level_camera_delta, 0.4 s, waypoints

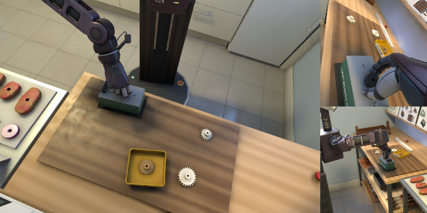R -75 569 367, -1 100 1, 47 2 -88, 32, tips 13 17 105, 20 62 105, 5 62 105, -8 34 55, -18 33 50. Base. Camera 665, 8 88 47, 100 -9 0

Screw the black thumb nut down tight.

R500499498499466499481t500506500i500495500m500500500r500500500l500500500 B500500500
